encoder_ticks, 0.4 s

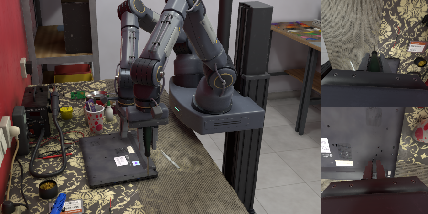R joints -30 68 19 88 -54 47 72, 416 137 45, 12 2 -99, 18 -98 0, 9. L joints -5 31 -60 88 15 60 37, 396 507 195, 0 0 -100, 100 0 0, 26. Torso joints 498. Base. Camera 588 1452 747, -22 -89 -41, -97 23 1
1710,2819,2261,3051,1432,2581,2864,9,1993,2402,1361,3049,2222,2732,2464,26,498,0,0,2048

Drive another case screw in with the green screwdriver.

1706,2838,2254,3038,1428,2572,2867,10,1992,2402,1361,3049,2221,2733,2465,0,498,0,0,2048
